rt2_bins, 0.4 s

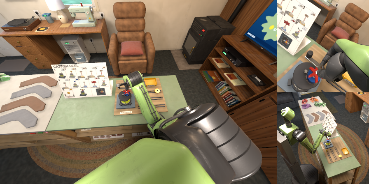R 506 -171 213, 4 14 -99, 96 -27 0, 4, tips 15 33 124, 16 60 125, 7 44 63, -10 42 56. Base. Head -31 56. Camera 111 -37 759, 48 -29 -83, -51 -86 0

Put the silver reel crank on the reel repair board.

0 107 95 130 128 128 91 255 128 128 128 128 128 128 128 128 128 128 128 128 128 128 128 128 128
